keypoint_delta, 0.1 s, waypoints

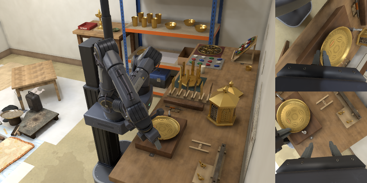R 27 808 819, 28 94 20, 57 0 -82, 55. L -10 903 1010, 51 85 12, 83 -52 19, 10. Base. Camera 971, -3 54 84, 100 6 0

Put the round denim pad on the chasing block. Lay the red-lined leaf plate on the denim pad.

R500500501500500499499500498 L500499501509495501492505497 B500500500
